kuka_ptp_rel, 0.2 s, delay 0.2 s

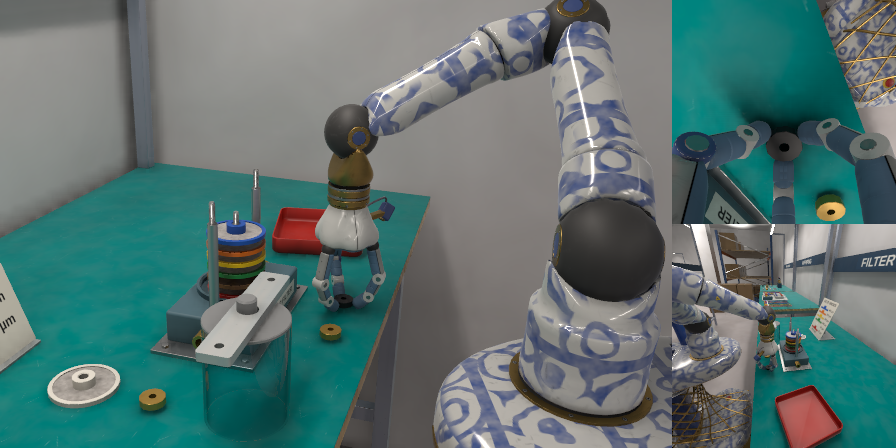R joints 104 51 80 127 -61 62 -93, 322 -235 15, -1 0 -100, -26 96 1, 27, tips 0 -21 146, 18 11 146, -19 11 146. Torso joints 421. Base. Camera 393 639 475, -6 -93 -36, -100 4 5

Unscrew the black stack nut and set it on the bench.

GRIP(39.5)
SET_thumb({thumb_x 0.0, thumb_y -4.4, thumb_z 0.0})
SET_index({index_x 3.6, index_y 1.6, index_z 0.0})
SET_middle({middle_x -4.5, middle_y 2.6, middle_z 0.1})
